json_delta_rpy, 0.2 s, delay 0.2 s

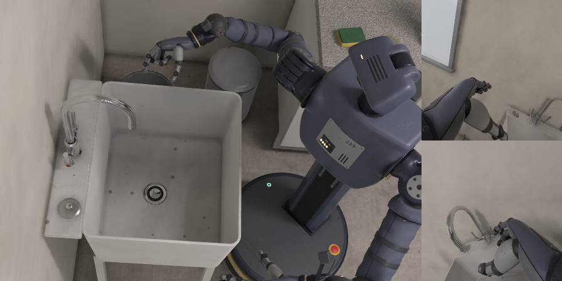R 308 -526 575, 79 38 -48, 47 -88 7, 49, tips 15 3 125, 15 89 126, 6 44 75, -10 41 67, -22 39 60. L 570 68 707, 2 -87 -49, -97 10 -21, 96, tips 15 12 123, 21 -106 124, 4 -106 125, -13 -107 122, -28 -104 102. Camera 983 175 2037, -39 -26 -88, -72 68 11

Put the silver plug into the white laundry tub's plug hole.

{"right": {"position": {"x": 31.1, "y": 12.7, "z": -32.2}, "rotation": {"roll": 0.7, "pitch": 3.8, "yaw": -1.0}, "grip": 0.27, "thumb": {"thumb_x": 0.0, "thumb_y": 5.7, "thumb_z": 0.0}, "index": {"index_x": 0.0, "index_y": -1.0, "index_z": 0.0}}}
